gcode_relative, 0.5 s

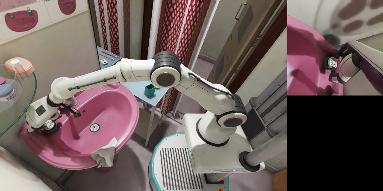R 901 -54 838, 25 -31 -92, 76 65 -1, 25, tips 23 34 155, 24 97 157, 9 63 93, -14 60 82, -31 58 75. Base. Camera 478 379 1572, -8 -65 -75, -100 4 7

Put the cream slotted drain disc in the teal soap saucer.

G91 G1 X-0.3 Y-3.0 Z-5.1 A4.8 B1.9 C0.4 S10.1
M100 (little) -0.2 -1.1 1.1
